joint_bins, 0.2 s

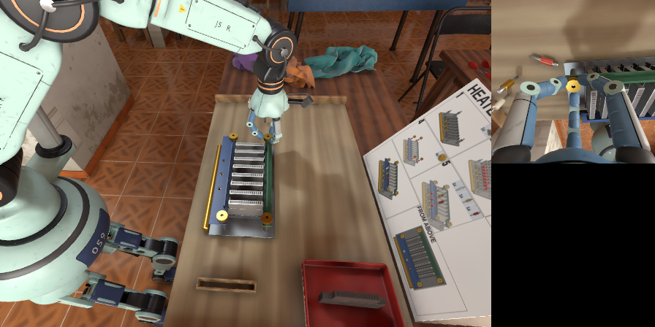R joints -26 33 78 -5 60 153, 508 246 92, 0 0 -100, -57 -82 0, 23, tips 0 -19 147, 19 6 147, -15 12 146. Torso joints 217. Base. Camera 488 -250 566, -6 63 -77, 100 5 -3

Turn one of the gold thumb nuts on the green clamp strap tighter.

127 123 127 128 134 122 48 128 128 128 128 128 128 128 128 128 128 128 128 128
